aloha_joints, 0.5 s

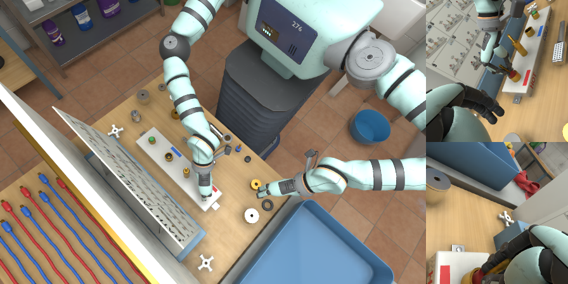R joints 76 9 -77 64 67 -52 46, 512 154 74, 0 1 -100, 67 74 1, 0, tips 12 33 105, 20 45 106, 5 43 104. L joints 61 99 -81 131 68 -33 41, 385 299 154, 0 0 -100, -84 54 0, 45, tips 12 -10 105, 20 -68 105, 5 -68 105. Torso joints 274. Base. Camera 653 234 881, -32 -21 -92, -71 70 9
[1.070, 1.721, -1.406, 2.293, 1.187, -0.577, 0.723, 0.56, 0.012, -0.010, 0.105, 0.020, -0.068, 0.105, 0.005, -0.068, 0.105, 1.324, 0.154, -1.344, 1.111, 1.167, -0.909, 0.797, 0.00, 0.012, 0.033, 0.105, 0.020, 0.045, 0.106, 0.005, 0.043, 0.104, 0.274, 0.000, 0.000, 0.000]

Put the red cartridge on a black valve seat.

[1.072, 1.724, -1.404, 2.298, 1.187, -0.581, 0.728, 0.57, 0.013, -0.010, 0.104, 0.020, -0.069, 0.105, 0.005, -0.068, 0.105, 1.326, 0.164, -1.343, 1.131, 1.173, -0.931, 0.808, 0.00, 0.013, 0.045, 0.100, 0.018, 0.039, 0.103, 0.005, 0.042, 0.103, 0.273, 0.000, 0.000, 0.000]
